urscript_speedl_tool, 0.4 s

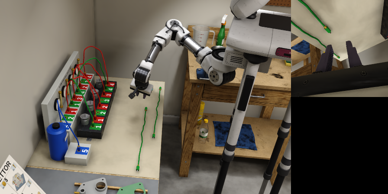R 28 959 1476, 1 85 52, -93 -18 31, 29. Base. Camera 1087, 3 55 84, 100 -5 0

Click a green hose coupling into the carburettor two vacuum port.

speedl(in_tool([0.029, -0.075, 0.122, 0.00, -0.39, -0.57]), a=5)
rq_move(187)
set_base([0.000, 0.000, 0.000])
